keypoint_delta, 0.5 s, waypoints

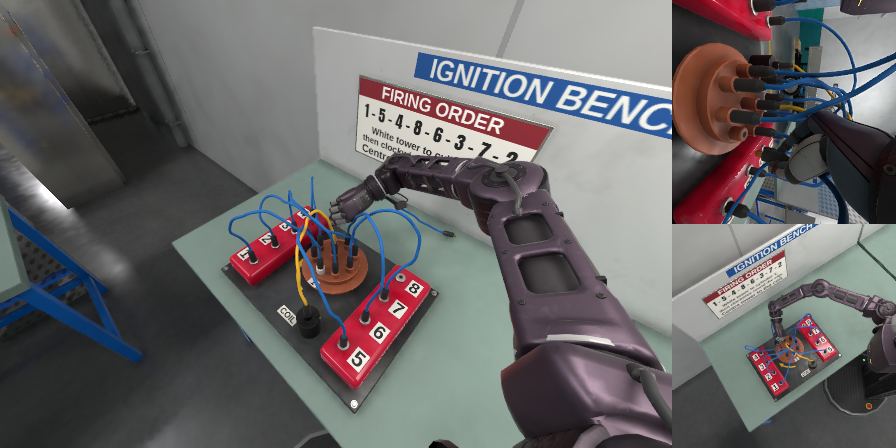R -8 455 465, -67 67 32, -50 -8 -86, 4, tips 14 27 105, 13 50 105, 6 37 53, -8 36 47, -18 35 43. Base. Camera 1424, 0 72 70, 100 0 0

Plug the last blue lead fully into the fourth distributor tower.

R506511487492500483501502489t500514496i502488496m500500501r500500500l501499501 B500500499
